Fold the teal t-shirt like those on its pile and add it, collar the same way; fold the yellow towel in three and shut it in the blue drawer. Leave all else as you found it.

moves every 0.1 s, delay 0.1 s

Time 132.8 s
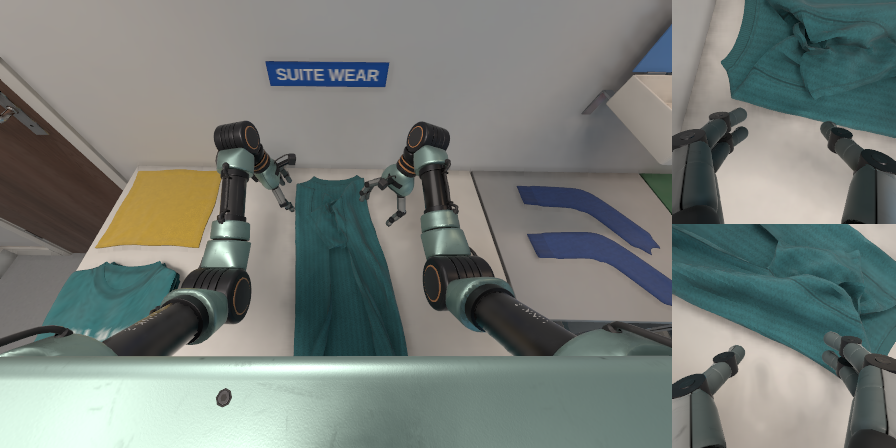C558 R526652359462591484439489579087t500447645i512552647m488552647e550611289 L462648369528595514524507403082t500550645i512451647m488451647e443615284 E500558

R493500509496511500500t500494500i500506500m500506500 L506509500499505499500t500502500
R493501508499510500500t500497500i500502500m500502500 L506508500499505499500t500503500i500497500m500497500
R493503508500509499500t500494500i500506500m500506500 L506508500500504499500
R492505507500508499500t500498500i500502500m500502500 L506508499500504499500t500503500i500497500m500497500
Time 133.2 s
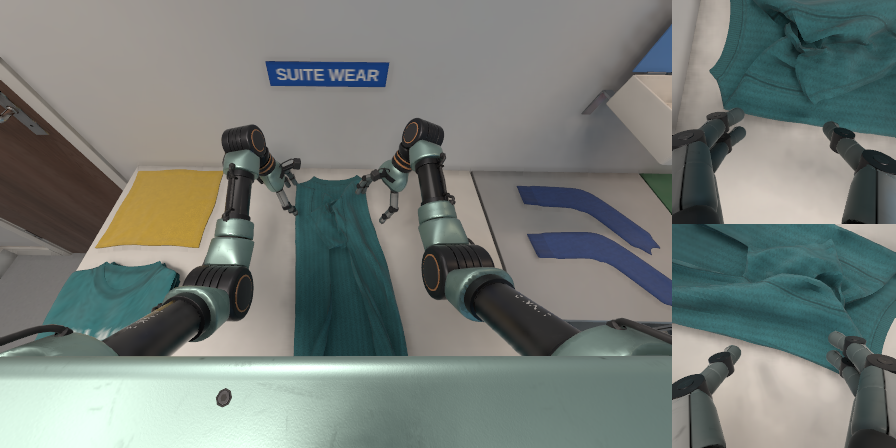C558 R523652363460590485453493588097t500442645i512556647m488556647e549608292 L464652370530595510517505402088t500553645i512448647m488448647e444614285 E500558

R493506506500508500500t500495500i500506500m500506500 L505509499500504499500m500497500
R493506506500508500500t500497500i500503500m500503500 L505508500500504499500t500503500i500497500m500497500
R493506506500507500500t500494500i500506500m500506500 L505508500500504499500i500497500m500497500
R493506505500507500500t500497500i500503500m500503500 L504507500500504500500t500503500i500496500m500497500
